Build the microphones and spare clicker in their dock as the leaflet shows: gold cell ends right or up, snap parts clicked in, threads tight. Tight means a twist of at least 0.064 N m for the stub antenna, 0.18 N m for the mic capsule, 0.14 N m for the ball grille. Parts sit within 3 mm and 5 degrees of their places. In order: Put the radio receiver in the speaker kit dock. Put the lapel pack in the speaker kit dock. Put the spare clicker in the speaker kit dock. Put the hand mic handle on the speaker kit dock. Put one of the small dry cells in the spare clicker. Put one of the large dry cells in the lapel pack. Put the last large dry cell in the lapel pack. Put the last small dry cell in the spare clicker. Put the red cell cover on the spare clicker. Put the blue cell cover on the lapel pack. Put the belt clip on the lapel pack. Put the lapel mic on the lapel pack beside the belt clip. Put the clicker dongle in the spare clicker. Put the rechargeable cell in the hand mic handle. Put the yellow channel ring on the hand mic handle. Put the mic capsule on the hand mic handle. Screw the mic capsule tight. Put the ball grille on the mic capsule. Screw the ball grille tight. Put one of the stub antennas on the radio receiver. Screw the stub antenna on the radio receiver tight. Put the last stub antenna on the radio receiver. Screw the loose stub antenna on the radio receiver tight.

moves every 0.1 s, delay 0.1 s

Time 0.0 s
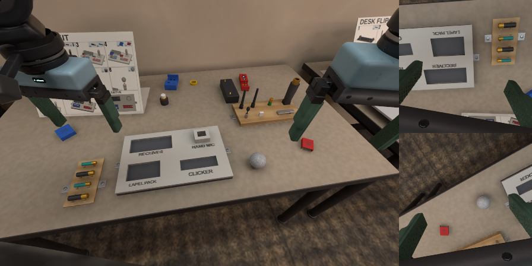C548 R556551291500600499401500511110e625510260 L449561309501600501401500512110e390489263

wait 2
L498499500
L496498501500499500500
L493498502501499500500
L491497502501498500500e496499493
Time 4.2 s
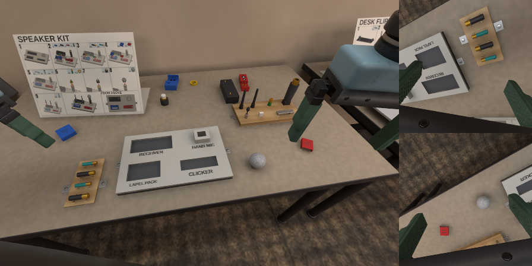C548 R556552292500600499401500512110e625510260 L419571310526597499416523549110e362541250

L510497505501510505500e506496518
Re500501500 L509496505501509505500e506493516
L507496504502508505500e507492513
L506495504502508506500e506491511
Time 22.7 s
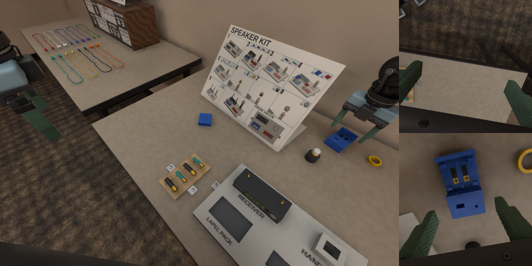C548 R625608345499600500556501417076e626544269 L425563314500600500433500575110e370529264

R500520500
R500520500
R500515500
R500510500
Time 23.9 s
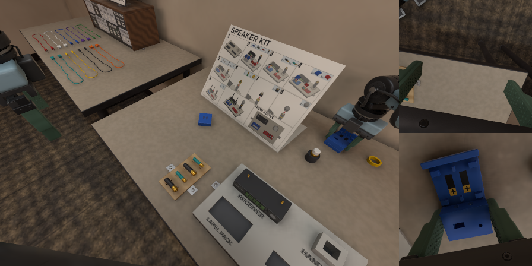C548 R624618345499600500555501417056e624548270 L425563314500600500434500575110e369529264

R500500500500500500490
R500500500500500500490
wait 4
R500496500
R500491500
R500483500
R500476500
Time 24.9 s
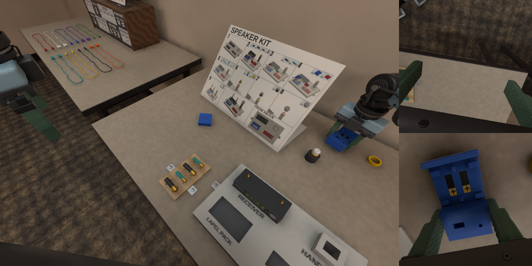C548 R624614345499600500555501417056e625547269 L425563314500600500433500575110e369529264

R500469500
R500466500
R500464500
R500464500
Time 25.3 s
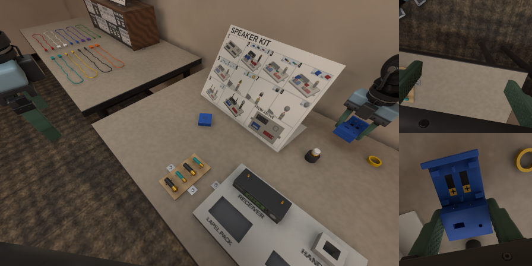C548 R624600345499600500555501417056e626540268 L425563314500600500433500575110e369529264

R500464500
R498464499500499500500
R492467495500495500500
R484471490500491500500
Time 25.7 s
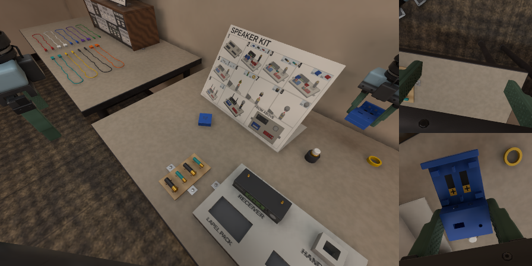C548 R623585344499600500558501419056e627534267 L425563314500600500433500575110e369529264

R473476482500486500500e510486487 Le500500500
R462481475499481500500
R454489469499477500500
R449497466499474501500
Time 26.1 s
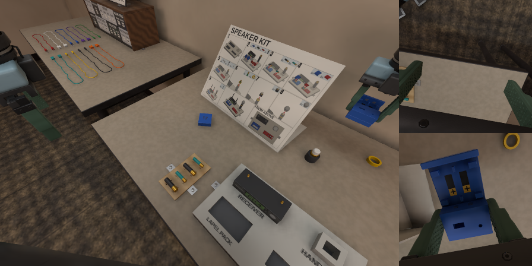C548 R608577334500600500577500437056e631530261 L425563314500600500434500575110e370529265

R447505465500473501500
R447511465500473501500
R447516465499473500500
R446518465499472500500e497504505
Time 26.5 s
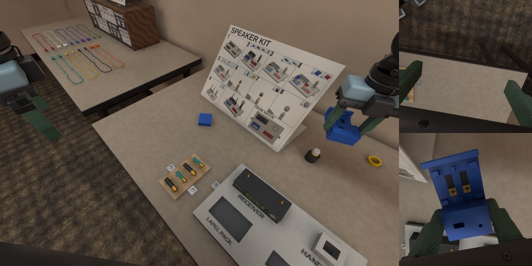C548 R586581318500600500596500472056e634531258 L425563314500600500433500575110e369529265

R446519465499472501500e494502509
R447519465499473501500e491502513
R447519465499473501500
R446519465499473501500
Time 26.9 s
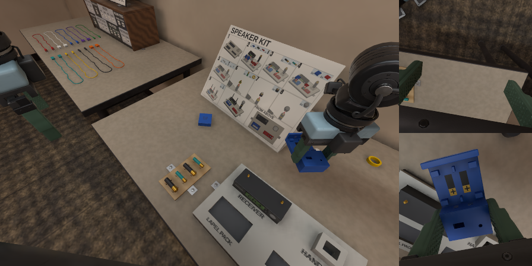C548 R563589302500600499599500513056e630532264 L425563314500600500434500575110e369529265

R446519465500473501500
R446519465500472501500
R449522467500474501500
R453525469499476500500e462510530
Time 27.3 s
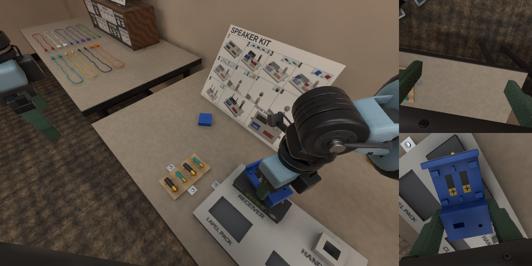C548 R541597287500600499586501551056e617537276 L425563314500600500433500575110e370529265

R462526474499480500500
R471525480500485501500
R483521488500492501500
R492514495500496500500
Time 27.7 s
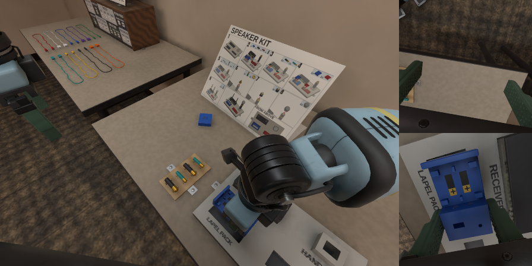C548 R529608278500600498572501570056e605542284 L425563314500600500434500575110e370529265

R498507499
hold
hold
hold
R500502500
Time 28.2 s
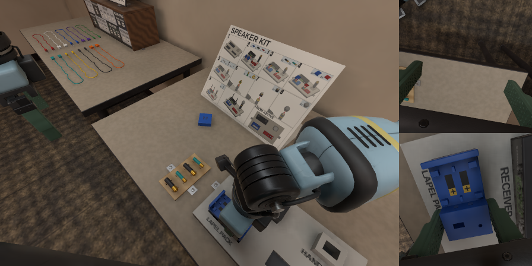C548 R528610277500600498571501571056e604544284 L425563314500600500434500575110e369529265

R500504499
R500506499500500501500
R500506500
R500506500
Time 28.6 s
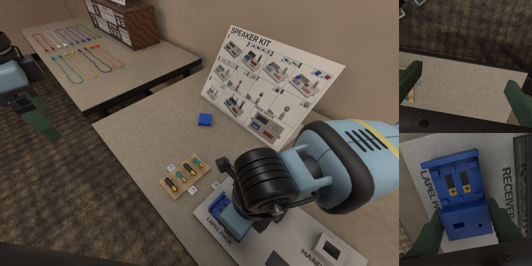C548 R528612277499600498571502571056e604545284 L425563314500600500434500575110e369529265

R500506500
R500507500
R500506500
R500503500501500500500
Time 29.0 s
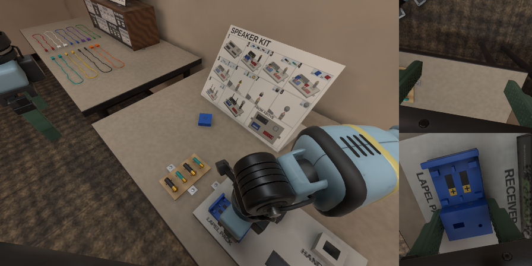C548 R528615277499600498571502571056e604547284 L425563314500600500433500575110e369529265

R500501500
hold
hold
R500500500500500500513
hold
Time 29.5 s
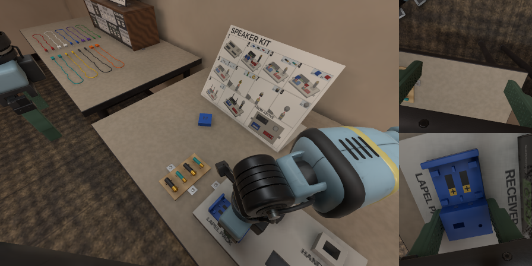C548 R528615277499600499571501571056e604547284 L425563314500600500433500575110e369529265

hold
hold
hold
hold
R500495500
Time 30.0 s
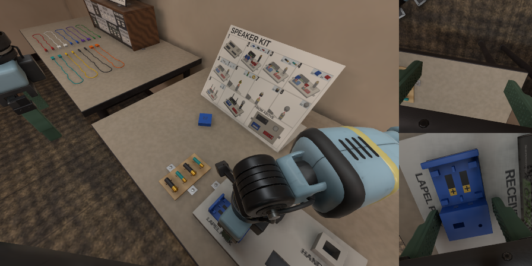C548 R528615277499600499571501571069e604547284 L425563314500600500434500575110e369529265

R501489500
R506481500500499500500
R514475500500497500487e515481492
R527474499500493500500e528479483
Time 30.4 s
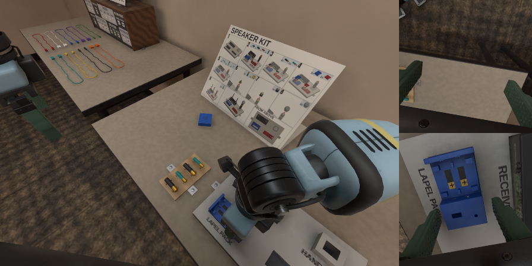C548 R531608277499600499569501572067e607542282 L425563314500600500434500575110e370529264

R540477499500489500500e541483472
R553485499499486500500e551490459
R562491498499485500500e554496447
R566495498500484499500e552500439
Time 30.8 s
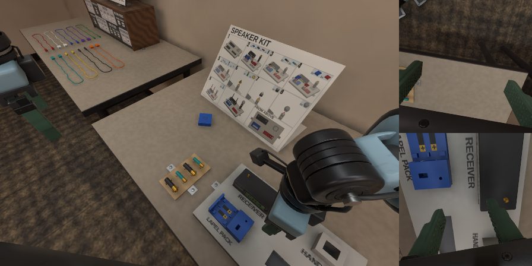C548 R552600277499600499554502584056e629537265 L425563314500600500434500575110e369529264

R567498498500483499500e546503433
R567499498500483499500e538505430
R567499498500483500500e529504430
R568499498500482500500
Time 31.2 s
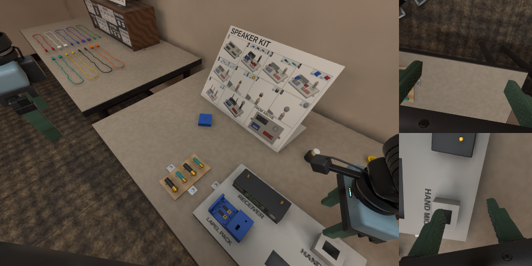C548 R581599276498600499531502595056e646539235 L425563314500600500434500575110e369529264

R567498498500483499500
R567498498500483499500
R566499499500483499500
R566500498500483499500
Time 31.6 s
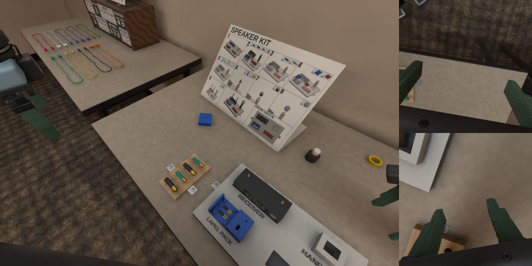C548 R610598276498600500506500600056e650542211 L425562314500600500433500575110e369529264

R566500498500483499500
R566502499500483499500
R565505499500483499500
R565509499500483499500
